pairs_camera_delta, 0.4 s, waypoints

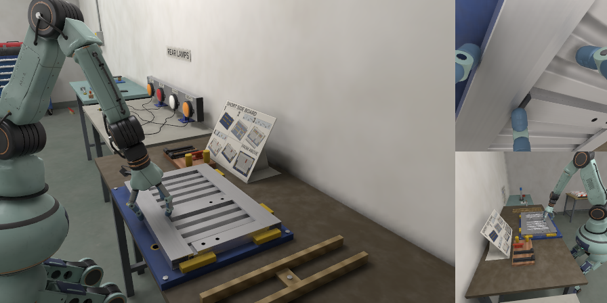R -203 164 1000, 24 85 46, 85 -42 33, 90, tips 0 -58 146, 47 27 146, -46 10 145. Base. Camera 1347, -1 -93 -37

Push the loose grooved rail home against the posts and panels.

position x=+14 y=-2 z=+8 rotation rx=+0.4 ry=-1.1 rz=-0.3 grip=+4 thumb thumb_x=+0 thumb_y=+11 thumb_z=+0 index index_x=+0 index_y=+0 index_z=+0 middle middle_x=-5 middle_y=+31 middle_z=+1
